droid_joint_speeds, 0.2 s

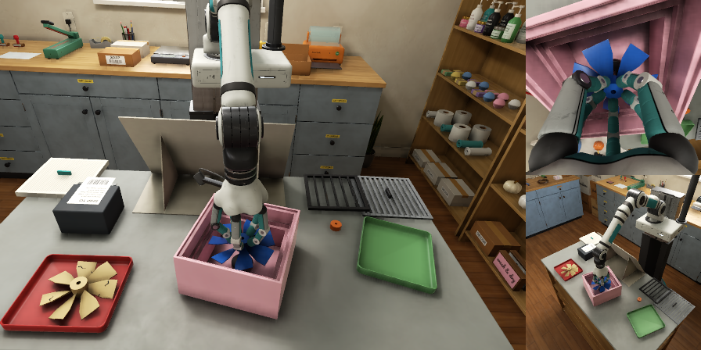R joints 0 55 75 2 48 -93, 718 11 99, 4 3 -100, -3 100 2, 27, tips 0 -22 146, 20 -7 147, 13 17 147, -13 17 147, -20 -7 147. Torso joints 804. Base. Camera 1216 -32 599, -82 13 -56, 13 99 5

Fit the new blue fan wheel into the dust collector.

[0.00, 0.02, -0.01, 0.00, 0.00, 0.00, 0.92, 0.000, 0.000, 0.000, 0.000, 0.000, 0.000, 0.000, 0.000, 0.000, 0.000, 0.000, 0.000, 0.000, 0.000, 0.000, 0.000, 0.000, 0.000, 0.00]
